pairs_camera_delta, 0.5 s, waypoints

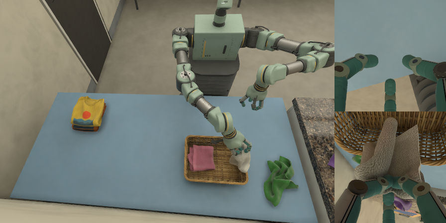R 360 193 870, 55 63 55, 55 -77 33, 4, tips 0 -2 145, 1 7 146, -19 8 144. L 445 -40 963, 7 49 87, -99 12 1, 41, tips 0 29 147, 25 -14 147, -24 -14 147. Base. Camera 1835, -7 -49 -87

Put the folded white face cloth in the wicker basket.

R: position x=-48 y=+23 z=+43 rotation rx=+0.6 ry=-1.7 rz=+1.1 grip=+32 thumb thumb_x=+0 thumb_y=+27 thumb_z=-21 index index_x=-33 index_y=-25 index_z=-38 middle middle_x=+33 middle_y=-15 middle_z=-24 | L: position x=+0 y=+0 z=+0 rotation rx=-0.1 ry=-0.1 rz=+0.0 grip=+1 thumb thumb_x=+0 thumb_y=-1 thumb_z=+0 index index_x=+0 index_y=+0 index_z=+0 middle middle_x=+0 middle_y=+0 middle_z=+0 | base forward=+0 left=+0 turn_left=+0.0
